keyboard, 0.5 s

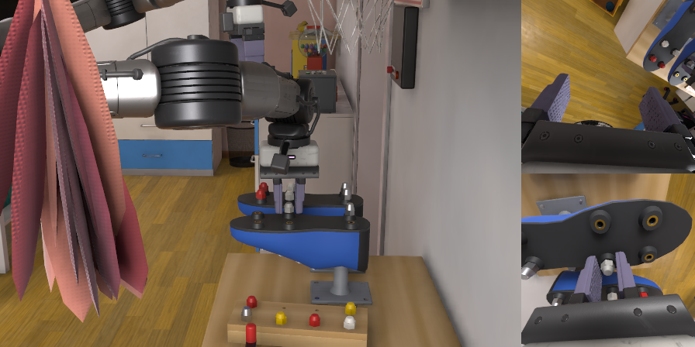R 45 349 1067, 0 100 0, -100 0 -2, 22. L -28 139 1351, 5 100 -3, 27 -4 -96, 94. Camera 500, 0 27 96, 100 1 0

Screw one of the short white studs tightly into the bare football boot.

R> q64
